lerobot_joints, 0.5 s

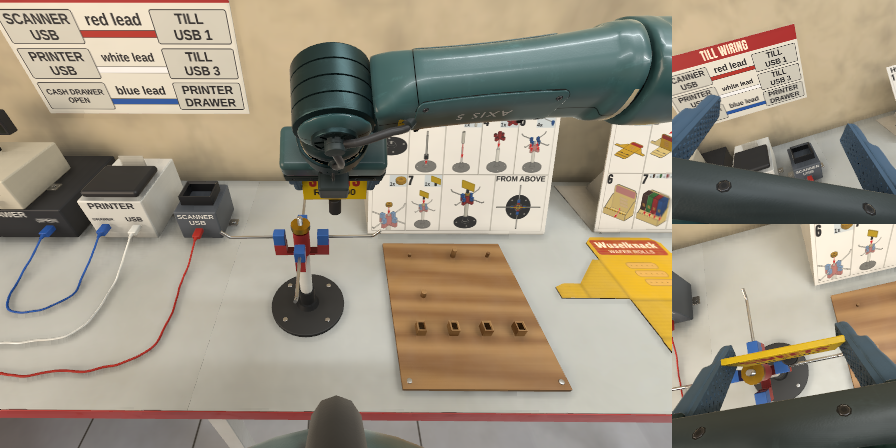R joints 107 16 -96 108 -113 86 93, 489 3 282, 62 0 -78, 0 -100 0, 89. L joints 22 36 45 143 -115 89 -19, 388 362 446, 98 -18 -7, -19 -88 -44, 110. Torso joints 405. Base. Head 0 42. Camera 113 0 540, 74 0 -67, 0 -100 0
{"right_j1.pos": 107.3, "right_j2.pos": 16.1, "right_j3.pos": -95.6, "right_j4.pos": 107.6, "right_j5.pos": -112.8, "right_j6.pos": 85.9, "right_j7.pos": 93.3, "right_grip.pos": 81, "left_j1.pos": 22.2, "left_j2.pos": 36.4, "left_j3.pos": 44.5, "left_j4.pos": 143.3, "left_j5.pos": -115.2, "left_j6.pos": 89.3, "left_j7.pos": -18.7, "left_grip.pos": 100, "t1.pos": 405.2, "forward.pos": 0.0, "left.pos": 0.0, "turn_left.pos": 0.0, "pan.pos": 0.0, "tilt.pos": 42.0}

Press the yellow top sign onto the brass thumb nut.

{"right_j1.pos": 108.7, "right_j2.pos": 6.6, "right_j3.pos": -93.5, "right_j4.pos": 105.1, "right_j5.pos": -110.3, "right_j6.pos": 89.9, "right_j7.pos": 99.2, "right_grip.pos": 72, "left_j1.pos": 22.2, "left_j2.pos": 36.5, "left_j3.pos": 44.5, "left_j4.pos": 143.2, "left_j5.pos": -115.2, "left_j6.pos": 89.3, "left_j7.pos": -18.6, "left_grip.pos": 100, "t1.pos": 404.9, "forward.pos": -0.1, "left.pos": -0.1, "turn_left.pos": 0.0, "pan.pos": 0.2, "tilt.pos": 41.9}
